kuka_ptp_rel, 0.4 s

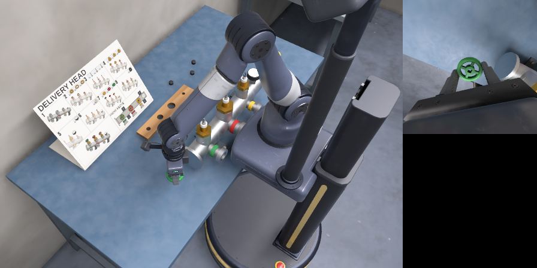R joints -62 36 99 0 44 18, 248 363 960, 0 0 -100, 70 -72 0, 56. Torso joints 578. Base. Camera -166 812 2026, 33 -48 -81, -81 -59 2

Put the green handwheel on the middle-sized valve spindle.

PTP_REL {A1 8.17, A2 -13.10, A3 9.20, A4 0.12, A5 4.05, A6 -6.52}
GRIP(46.3)
